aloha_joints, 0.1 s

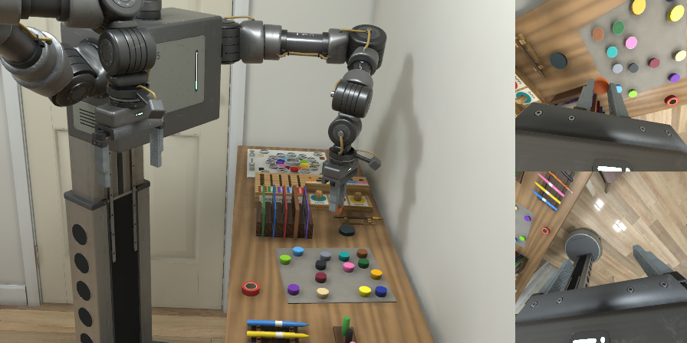R joints 147 54 -122 136 -78 33 167, 361 -349 405, 0 0 -100, 0 -100 0, 110. L joints 93 39 -113 115 -70 -7 -12, 452 269 141, 0 0 -100, 6 -100 0, 26. Torso joints 818. Base. Camera 1106 -1029 833, -53 75 -39, 80 59 5
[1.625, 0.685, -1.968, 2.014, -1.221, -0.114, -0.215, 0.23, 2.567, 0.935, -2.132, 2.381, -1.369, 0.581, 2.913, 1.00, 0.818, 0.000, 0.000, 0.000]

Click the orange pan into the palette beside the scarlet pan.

[1.630, 0.840, -1.987, 2.127, -1.230, -0.159, -0.255, 0.00, 2.567, 0.935, -2.132, 2.382, -1.370, 0.580, 2.913, 1.00, 0.818, 0.000, 0.000, 0.000]
